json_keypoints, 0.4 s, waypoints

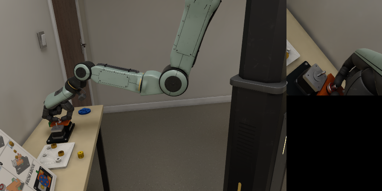R 559 357 892, 25 -5 -97, 53 84 9, 0, tips 19 40 128, 26 66 123, 8 52 77, -13 50 69. Base. Camera -308 644 1313, 69 -62 -36, -68 -73 -6
{"arm": {"points": [529.0, 362.8, 1007.8, 553.5, 348.3, 890.8, 564.2, 365.2, 892.6], "thumb": [19.4, 40.3, 128.2], "index": [25.8, 66.4, 122.7], "middle": [8.2, 52.5, 77.2], "ring": [-13.3, 49.8, 69.3]}, "base": [0.0, 0.0, 0.000]}

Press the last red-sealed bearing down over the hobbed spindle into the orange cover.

{"arm": {"points": [524.7, 363.6, 1006.6, 549.0, 345.1, 890.2, 559.9, 362.3, 891.5], "thumb": [19.4, 39.3, 128.1], "index": [25.8, 65.5, 122.6], "middle": [8.2, 52.5, 78.2], "ring": [-13.3, 49.8, 70.3]}, "base": [0.1, 0.0, -0.001]}
